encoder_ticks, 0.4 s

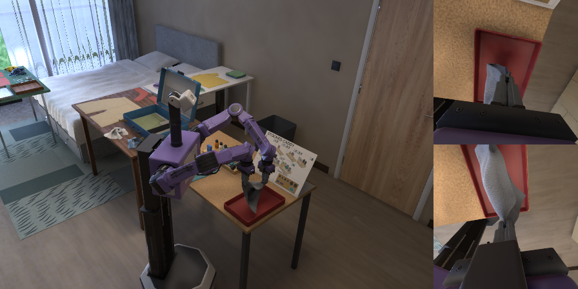R joints 127 6 64 93 -27 -85 39, 429 52 1059, -1 0 -100, 84 -54 0, 4. L joints 125 37 46 98 -41 -80 -55, 524 199 990, 0 -1 -100, 84 -54 0, 6. Torso joints 775. Base. Camera 714 -1452 2207, -25 82 -51, 96 29 1
3498,2111,2782,3104,1746,1078,2495,4,3467,2468,2576,3159,1586,1137,1421,6,775,0,0,2048

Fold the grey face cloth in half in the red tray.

3502,2107,2794,3122,1744,1082,2519,1,3473,2481,2556,3209,1552,1166,1446,5,775,0,0,2048
